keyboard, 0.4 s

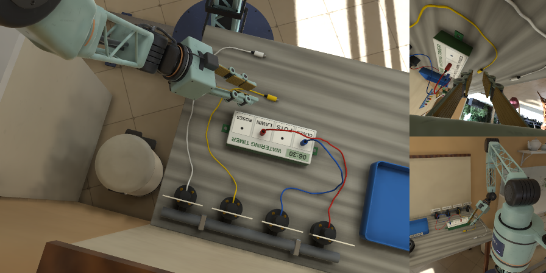R 117 960 322, 74 67 -7, -8 18 98, 34. Base. Camera 1036, 0 98 20, 100 0 0

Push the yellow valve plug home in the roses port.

> d15 f16 w18 i5 e14 l8
